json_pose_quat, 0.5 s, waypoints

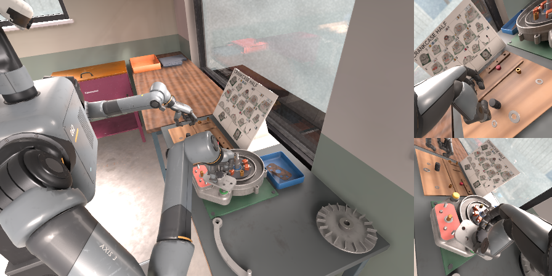R 482 -55 155, -1 0 -100, 80 60 -1, 41, tips 17 18 124, 26 75 125, 6 76 125, -14 43 56. L 481 378 106, -1 0 -100, -99 12 1, 14, tips 17 -25 108, 26 -67 109, 6 -44 75, -13 -40 67. Base. Camera 286 -575 702, 24 78 -58, 93 -35 -8
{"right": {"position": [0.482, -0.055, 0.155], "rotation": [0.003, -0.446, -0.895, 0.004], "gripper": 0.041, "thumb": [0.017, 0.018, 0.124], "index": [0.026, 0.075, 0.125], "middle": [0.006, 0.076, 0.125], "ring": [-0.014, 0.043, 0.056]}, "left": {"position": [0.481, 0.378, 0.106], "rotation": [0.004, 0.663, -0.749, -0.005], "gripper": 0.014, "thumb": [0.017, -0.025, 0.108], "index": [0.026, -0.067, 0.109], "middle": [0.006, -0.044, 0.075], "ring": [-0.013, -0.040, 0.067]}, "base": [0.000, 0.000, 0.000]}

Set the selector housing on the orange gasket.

{"right": {"position": [0.464, -0.009, 0.159], "rotation": [0.009, -0.602, -0.799, 0.001], "gripper": 0.026, "thumb": [0.019, 0.037, 0.120], "index": [0.025, 0.067, 0.124], "middle": [0.006, 0.067, 0.122], "ring": [-0.013, 0.042, 0.057]}, "left": {"middle": [0.006, -0.044, 0.076]}}
